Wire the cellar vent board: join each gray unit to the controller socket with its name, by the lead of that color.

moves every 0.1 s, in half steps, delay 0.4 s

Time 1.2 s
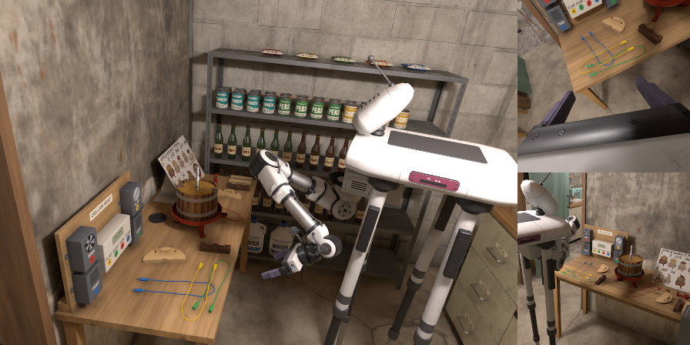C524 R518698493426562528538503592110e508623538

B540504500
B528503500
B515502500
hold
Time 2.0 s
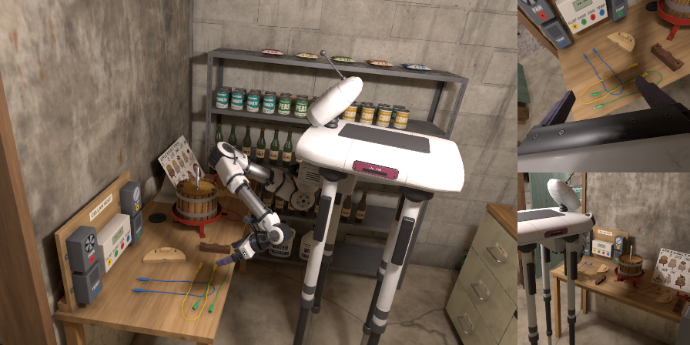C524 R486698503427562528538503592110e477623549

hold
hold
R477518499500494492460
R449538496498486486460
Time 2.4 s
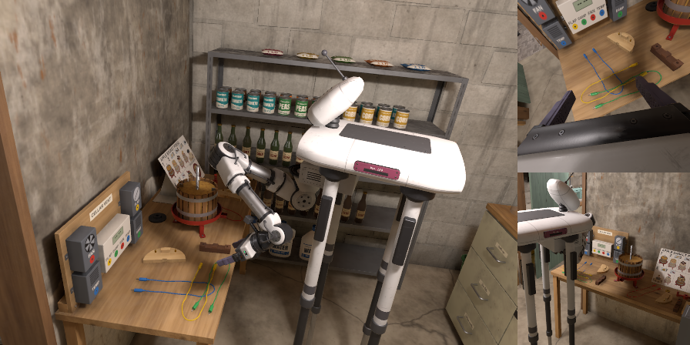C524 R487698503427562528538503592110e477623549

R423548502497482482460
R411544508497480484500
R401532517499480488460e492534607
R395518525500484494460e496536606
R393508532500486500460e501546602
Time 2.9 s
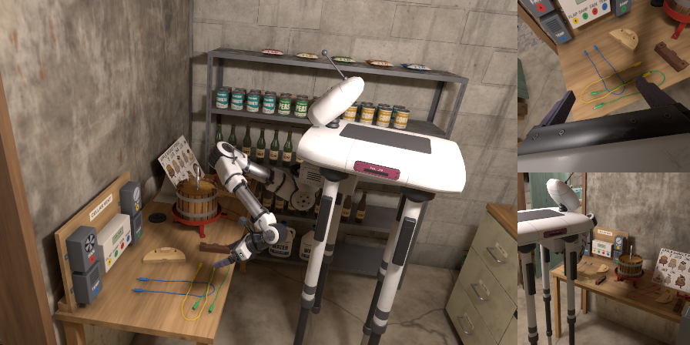C524 R480703503429567523532501595110e474626559

R393504534501488502470e508534591
R392508530501488502500e514518569
R392512524500488500500e513510552
R395524512499488496500e506518536
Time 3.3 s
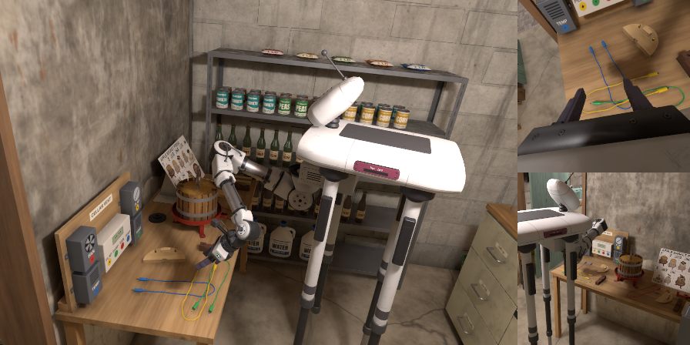C524 R459709506432572515521500598054e473634580

R396536502498486494500e499528517
R402548487500486492500e489536499
R411556481499486488500e484546488
R425566478499488490500e482550480
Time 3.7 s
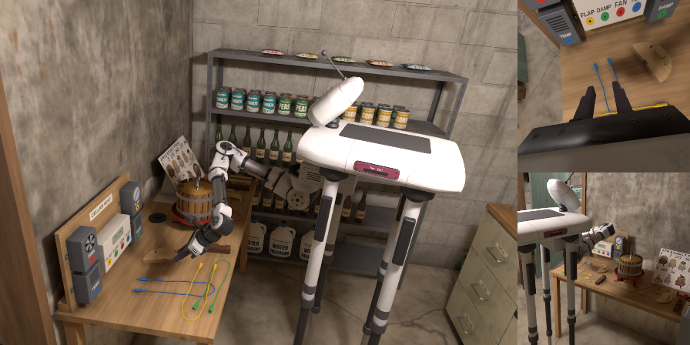C524 R433712512432573508511499599031e476638592

R439572485498492492500e482552476
R461566489499496496500e488540481
R480552496
R493530498
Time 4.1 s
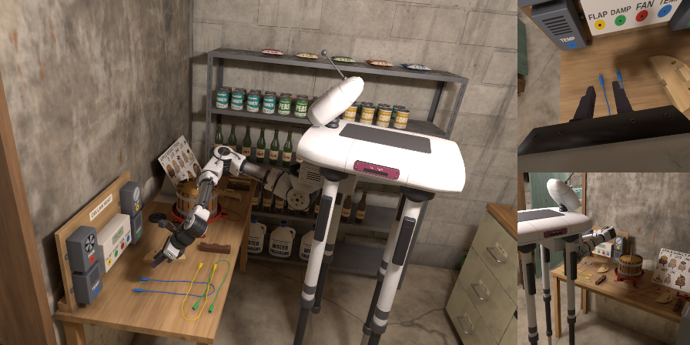C524 R414724509437578501501499600031e473647590

hold
hold
hold
hold
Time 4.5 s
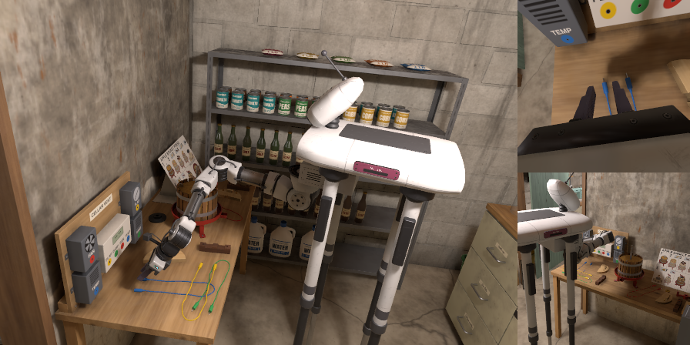C524 R409734508438579500500500600031e471654587

R491528497
R484556494
R486566496499498498500
R493556498
R498540501500500500500
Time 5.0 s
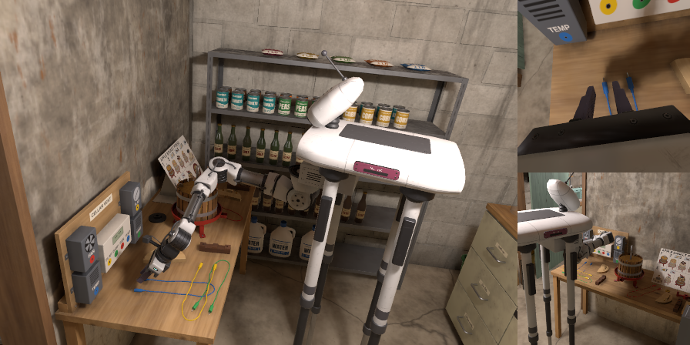C524 R408736507438579500500500600031e470655587

R500528500
R500516500
hold
hold
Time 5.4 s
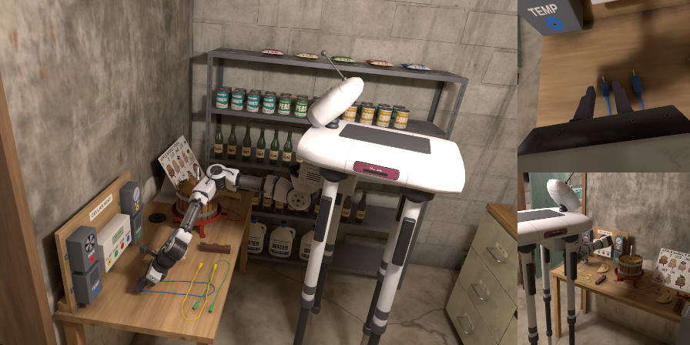C524 R406748507439579499499500600031e469663584

R500506500500500500469
hold
hold
R500506500501500498500
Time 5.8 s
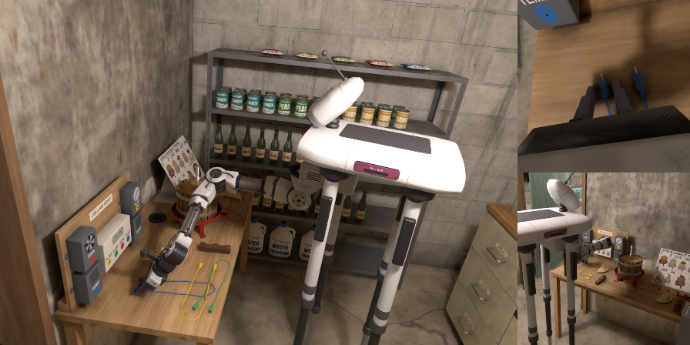C524 R406750507438579499499500600031e469664584

hold
hold
hold
hold
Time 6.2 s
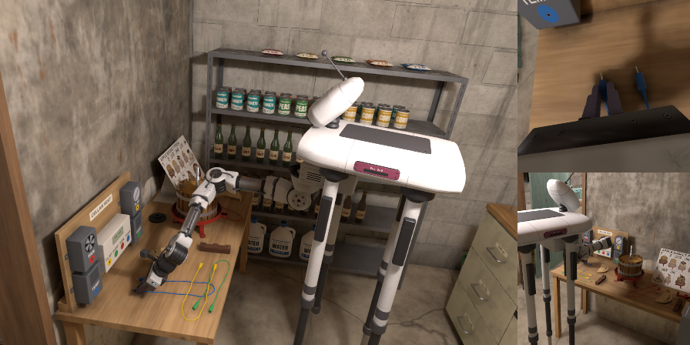C524 R406750506438579499499500600012e469665584

R499484504
R502462501
R514442483500508500500e498460486
R518438470500514500500
R489444464
R449452463501500498500
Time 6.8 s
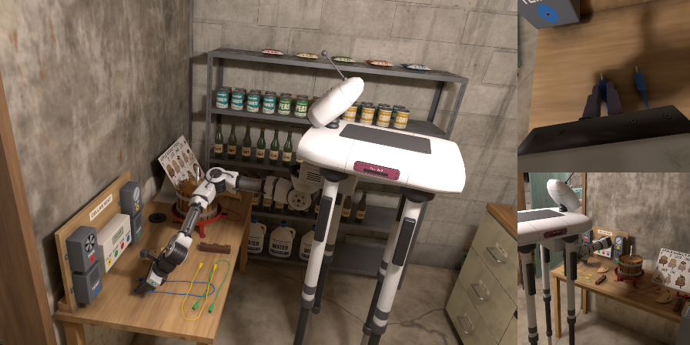C524 R406748507439579500499500600012e469662585

R443478450499502498500
R452502437500508500500
R457524448501512502500e491528421
R454530470499510502500
